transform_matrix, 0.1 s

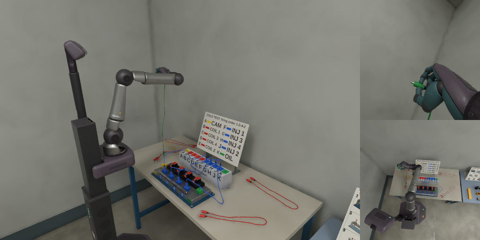R 498 168 683, -7 87 -49, 14 50 86, 2, tips 19 34 106, 19 57 107, 7 45 63, -10 43 56, -22 42 51. Base. Camera -355 -1230 903, 57 76 -32, 79 -61 -4
matrix: -0.988 0.137 -0.068 0.498 0.010 0.499 0.867 0.168 0.153 0.856 -0.494 0.683; gripper: 0.002; thumb: 0.019 0.034 0.106; index: 0.019 0.057 0.107; middle: 0.007 0.045 0.063; ring: -0.010 0.043 0.056; little: -0.022 0.042 0.051
base: 0.000 0.000 0.000

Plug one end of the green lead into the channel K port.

matrix: -0.995 0.082 -0.052 0.496 -0.008 0.467 0.884 0.167 0.096 0.881 -0.464 0.745; gripper: 0.000; thumb: 0.019 0.042 0.102; index: 0.020 0.049 0.103; ring: -0.010 0.043 0.055
